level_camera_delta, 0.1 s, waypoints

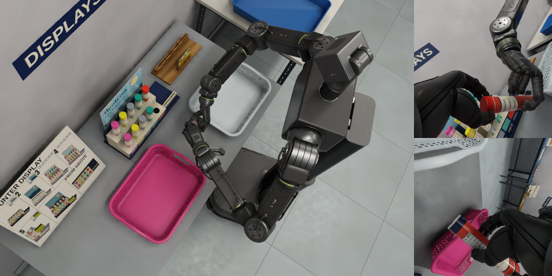R 144 1461 614, -71 54 -45, 66 31 -68, 25, tips 12 20 104, 20 58 105, 6 58 105, -9 36 47, -18 35 43. L 124 1391 562, -26 86 44, 32 50 -80, 25, tips 12 -19 104, 20 -57 105, 5 -57 105, -8 -33 51, -18 -33 45. Base. Camera 1641, 13 93 36, 99 -14 0

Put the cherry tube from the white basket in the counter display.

R507495504500500500508t500495500i500504500m500504500r500500500l501499501 L500501500500501500486t503480494i498510497m500510496r499499498l500499498 B500500500
